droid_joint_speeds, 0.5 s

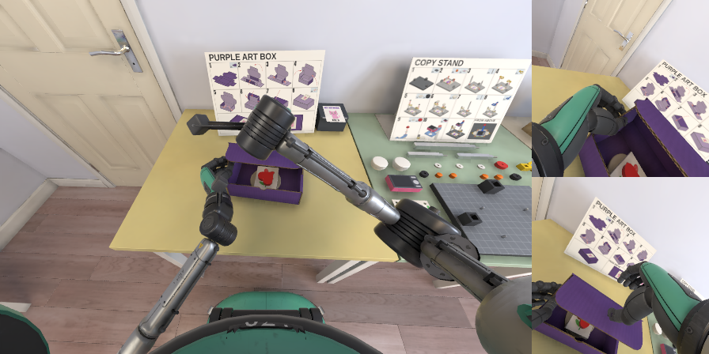R joints 51 14 -55 121 -4 -106 58, 489 5 983, 31 -2 -95, 95 -7 31, 55, tips 15 12 124, 21 82 125, 4 82 125, -13 83 122, -27 84 109. L joints -6 13 -29 121 -61 -50 142, 500 109 882, 87 -41 -26, -44 -89 -6, 0, tips 16 -41 124, 21 -54 125, 4 -53 125, -12 -49 120, -27 -52 109. Torso joints 239. Base. Head 0 45. Camera 136 1 1282, 61 0 -79, 0 -100 0

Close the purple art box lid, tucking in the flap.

[-0.01, -0.02, -0.04, -0.03, -0.03, 0.01, 0.01, 0.42, 0.000, 0.000, 0.000, 0.000, 0.000, 0.000, 0.000, 0.000, 0.000, 0.000, 0.000, 0.000, 0.000, 0.000, 0.000, 0.00, 0.01, 0.01, 0.00, 0.00, 0.00, 0.00, 1.00, -0.005, 0.026, 0.015, 0.002, -0.020, 0.011, -0.001, -0.009, 0.005, 0.000, 0.002, 0.000, 0.000, 0.000, 0.000, 0.000, 0.000, 0.000, 0.000, 0.00, 0.00]
